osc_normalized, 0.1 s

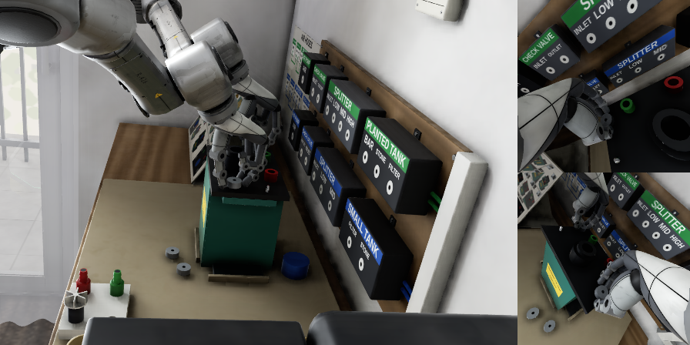R 639 -93 225, -1 -2 -100, 87 49 -2, 29, tips 15 28 134, 26 73 135, 7 73 135, -11 43 71. L 705 98 227, 0 -1 -100, -99 -16 0, 27, tips 15 -29 134, 25 -70 134, 7 -73 135, -11 -45 63. Base. Camera 516 -941 623, 18 90 -40, 98 -13 14

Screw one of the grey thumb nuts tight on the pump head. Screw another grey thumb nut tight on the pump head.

[0.001, 0.002, 0.004, -0.002, 0.000, 0.201, 0.44, 0.000, 0.000, 0.000, 0.000, 0.000, 0.000, 0.000, 0.000, 0.000, 0.000, 0.000, 0.000, -0.001, 0.003, 0.000, -0.002, 0.000, 0.204, 0.49, 0.000, 0.000, 0.000, 0.000, 0.000, 0.000, 0.000, 0.000, 0.000, 0.000, 0.000, 0.000, 0.000, 0.000, 0.000]
